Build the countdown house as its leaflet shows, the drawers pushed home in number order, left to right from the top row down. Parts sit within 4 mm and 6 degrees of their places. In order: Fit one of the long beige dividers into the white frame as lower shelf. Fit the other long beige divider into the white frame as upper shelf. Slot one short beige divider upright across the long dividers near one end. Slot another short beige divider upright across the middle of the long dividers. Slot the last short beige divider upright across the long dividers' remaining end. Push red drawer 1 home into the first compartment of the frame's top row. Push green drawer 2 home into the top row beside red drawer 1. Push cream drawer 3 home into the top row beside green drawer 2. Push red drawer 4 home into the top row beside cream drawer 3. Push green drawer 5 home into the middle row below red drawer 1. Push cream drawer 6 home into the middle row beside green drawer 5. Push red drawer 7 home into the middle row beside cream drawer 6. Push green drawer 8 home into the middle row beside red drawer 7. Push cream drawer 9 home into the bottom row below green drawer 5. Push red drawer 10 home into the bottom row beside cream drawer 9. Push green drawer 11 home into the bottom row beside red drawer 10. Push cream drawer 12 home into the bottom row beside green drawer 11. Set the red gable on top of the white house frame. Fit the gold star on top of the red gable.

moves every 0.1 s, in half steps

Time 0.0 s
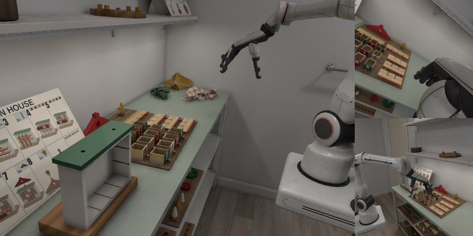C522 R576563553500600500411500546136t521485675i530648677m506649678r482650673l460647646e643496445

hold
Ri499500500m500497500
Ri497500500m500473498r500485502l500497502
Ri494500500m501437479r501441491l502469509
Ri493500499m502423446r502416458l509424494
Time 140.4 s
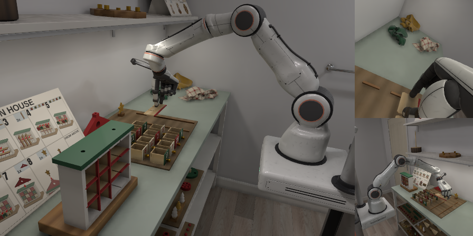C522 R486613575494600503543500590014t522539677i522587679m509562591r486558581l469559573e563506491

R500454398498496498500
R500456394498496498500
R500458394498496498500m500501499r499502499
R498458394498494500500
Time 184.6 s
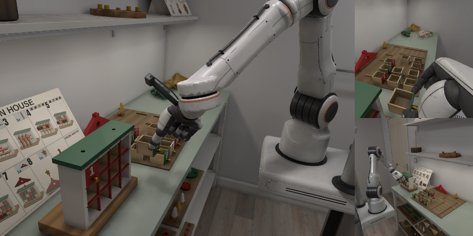C522 R492595432453586518534499594025t521534676i521598678m509564589r486560580l469560572e587487439

R486488396
R480488397
R474486399
R470486403500498502500
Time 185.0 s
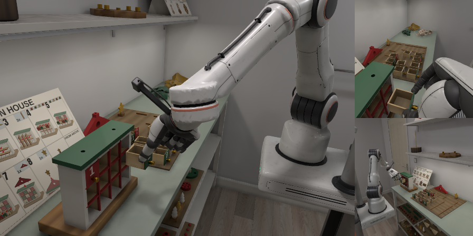C522 R487592410453586518535499594025t521534676i521598678m509564589r486560580l469560572e581494428

R466486407
R465490427498500502500
R462492451
R467496475
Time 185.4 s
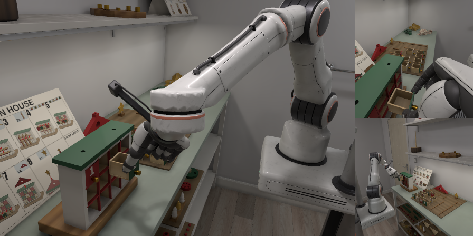C522 R480590395453586519535499593025t521534676i521598678m509564589r486560580l469560572e574503418

R478498493
R490498500
hold
R500498502
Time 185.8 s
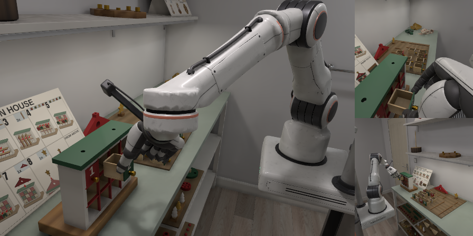C522 R477590395452586518535499594025t521534676i521598678m509564589r486560580l469560572e572505417

R500498502500500502500
R502498502
hold
R500498502500500502500
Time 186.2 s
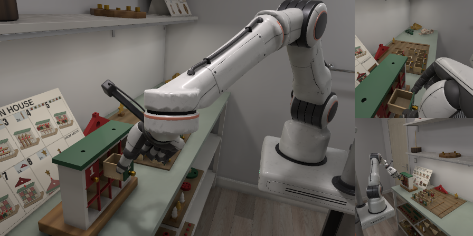C522 R477590395452586518535500594025t521534676i521598678m509564589r486560580l469560572e573505417

R496498504
R494498504500498504500
R490496506
R484496509
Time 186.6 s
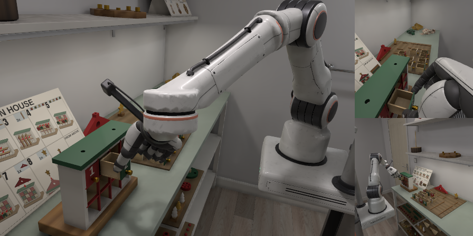C522 R475590396450584518534500594025t521534676i521598678m509564589r486560580l469560572e572505418

R476498511
R468502511
R465502513498500502500
R467500515
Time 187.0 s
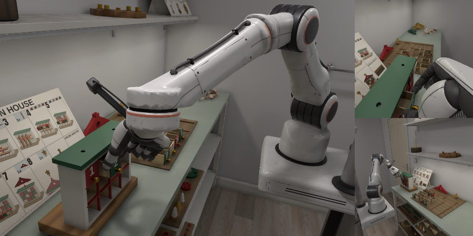C522 R467590398449584518535501594025t521534676i521598678m509564589r486560580l469560572e569508418

R475498513
R486498507
hold
hold
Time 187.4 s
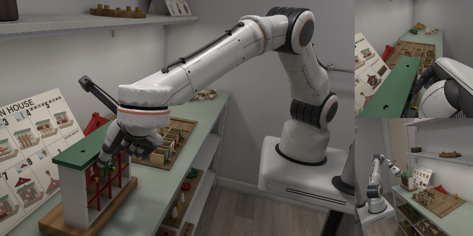C522 R464590399449584518534501594025t521534676i521598678m509564589r486560580l469560572e567509418

R502498502
hold
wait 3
R502498504
hold
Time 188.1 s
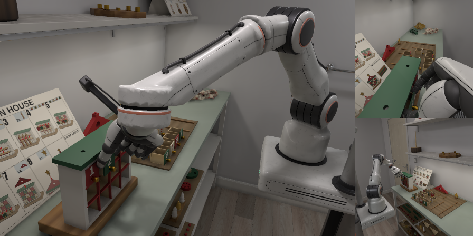C522 R464590399449584518534501594025t521534676i521598678m509564589r486560580l469560572e567509418

hold
hold
Rt500507499i501493499
R502500500t499500500i500499500
R504500500t500499500i500501500
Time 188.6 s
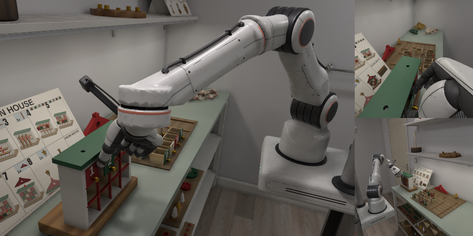C522 R464590400449584518534501594026t521534676i521599678m509564589r486560580l469560572e567509418

Rt500498500i500502500
R508498500i500502500
R514500499t500498500i500503500
R522500499500500498500t500498500
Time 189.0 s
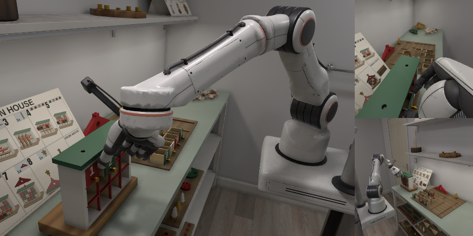C522 R466591399449584518534501594030t521532676i521601678m509564589r486560580l469560572e567508418

R530500501500502494500m500499502r500499502l500499502
R529504515498502492500i500501500m500498507r500500504l501497504
R521508529498500492500m500497510r500499505l500499503
R511506532498500492500t500499500m500498510r500498510l501498507
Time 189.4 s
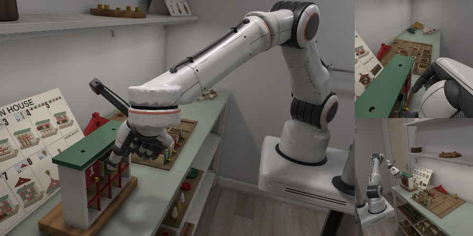C522 R471592401453586517535501594031t521530676i521603678m509562593r486559583l469558575e570505420

R503504524m500500508r500498508l501499505
R493500514500502496500m499501506r500499507l501500504
R486498511m500500503l501500502
R482498509500500500500m500500502r500500502l500500502
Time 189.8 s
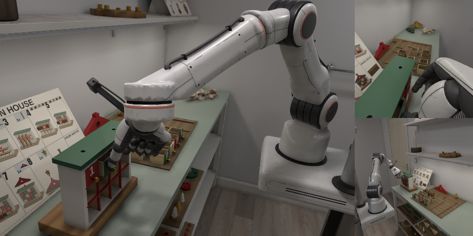C522 R470593405456588517535500594032t521529676i521604678m509561604r486557592l469557581e568505422

R482498509t501499500
R488498506l500499502
R492498504
hold
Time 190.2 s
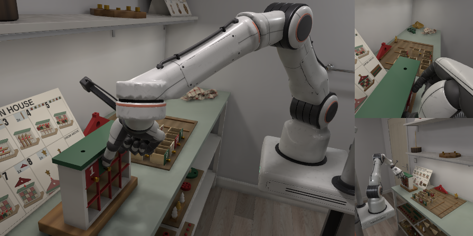C522 R466593406456588517535500594032t521529676i521604678m509561605r486557593l469556584e566507422

Rl501500501
hold
hold
R508498500t501500501
R516498497
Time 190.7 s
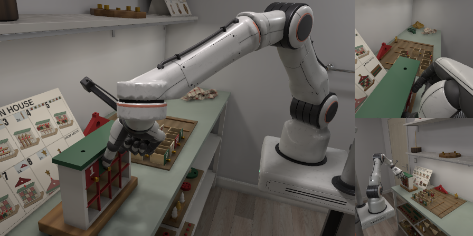C522 R467593406456588516535500594033t521528677i521604678m509561605r486557594l470556584e567507422

R532498497
R546500502
R555506526500500498500
R554510554500498496500t500500499
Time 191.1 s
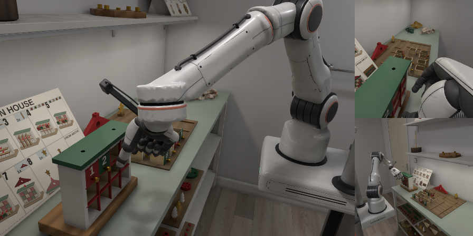C522 R477594409456588516535500594032t521529677i521604678m509561605r486557594l470556584e572501424

R549514578498498496500
R544516592498500496500
R542518600500500494500
R542518602500500494500
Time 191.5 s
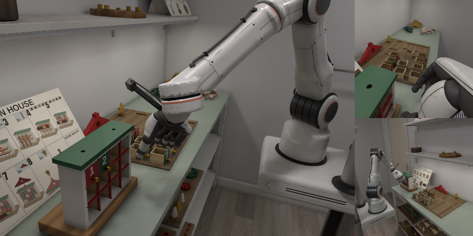C522 R486599429458590514533501595032t521529676i521604678m509561605r486557594l470556584e580492434

R540518602500500496500
R538516601500500496500
R538518605500500494500
R536518601
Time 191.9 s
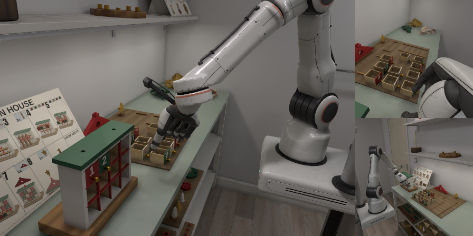C522 R493602449460591512532501595032t521529676i521604678m509561605r486557594l470556584e588486445

R538518601502500496500
R538518603502500496500
R538520603500500496500
R536522603
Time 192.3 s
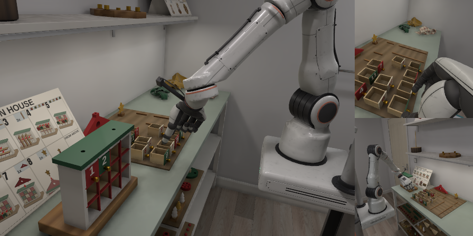C522 R502608473462592511531501595032t521529676i521604678m509561605r486557594l470556584e595483453

R534524597502500496500
R532528587
R525534567502500498500
R518534545502500498500
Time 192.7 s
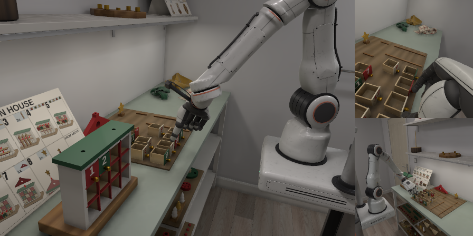C522 R508615490464593510530501596032t521529676i521604678m509561605r486557594l470556584e597482457

R507526524
R502516508
R500506502
hold
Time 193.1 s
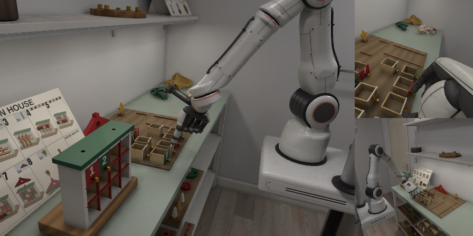C522 R509618492464593511530500595032t521529676i521604678m509561605r486557594l470556584e594483458

hold
hold
R500508500
R498520498500502500500
R496532496
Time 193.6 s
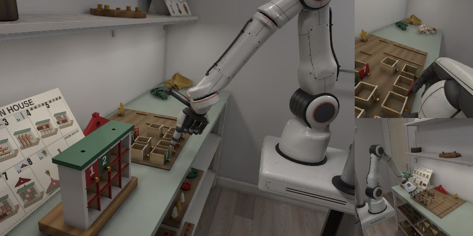C522 R509621491465593511531500595032t521529676i521604678m509561605r486557594l470556584e591484457

R496536498
R492528502
R486516505
R486506505
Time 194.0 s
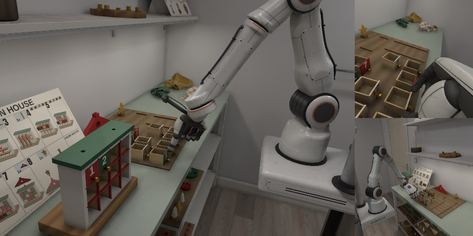C522 R506627491465593512531500595032t521529676i521604678m509561605r486557594l470556584e584486457

R492500504
R496498504
hold
hold
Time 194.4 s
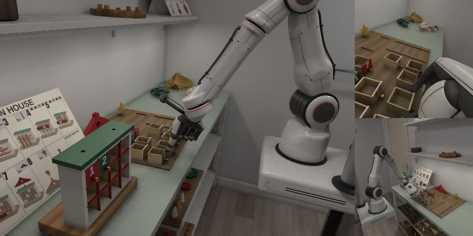C522 R505627492465593512531500595032t521529676i521604678m509561605r486557594l470556584e583487457

hold
Rt500504500i500495500
hold
Ri500495500
Rt500503500i500495500
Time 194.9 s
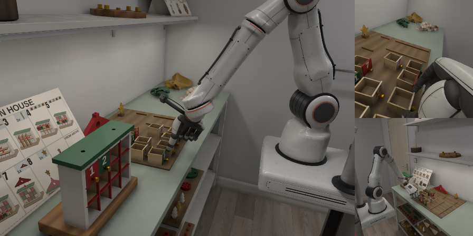C522 R505627492464593512531500595027t522532676i521600678m509561605r486557594l470556584e583487457

Rt500498501i500494500
Rt500503500i501495499
Rt500510498i501491497m500500496r500500496l500500497
Rt501517496i502488496m500500495l501501496
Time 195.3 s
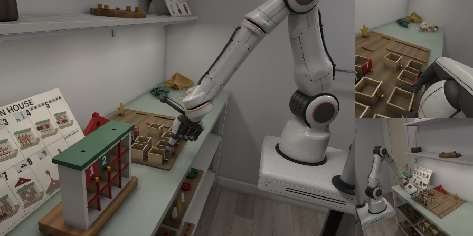C522 R505627492464593512531500595026t521531677i522597678m509561604r486557593l470556584e583487457

R502496500i501488497r500500496
R502488500t501515497i501486497m500500495r500500496l501501496
R502472500m500500496r500500496
R502454502m500500496r500501496l500501497
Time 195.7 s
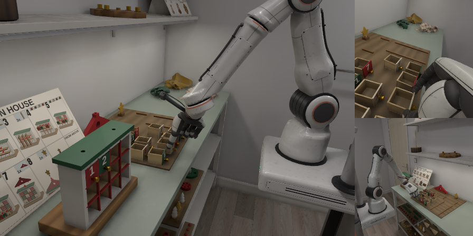C522 R505624492464593512531500595024t522534676i521598677m509561597r486557587l470557578e585486457

R500440494m500500496r500501496l500501497
R497436482
R492440460500502502500m500500496r500501496l500501497
R487450432m500501496r500501496l500501497
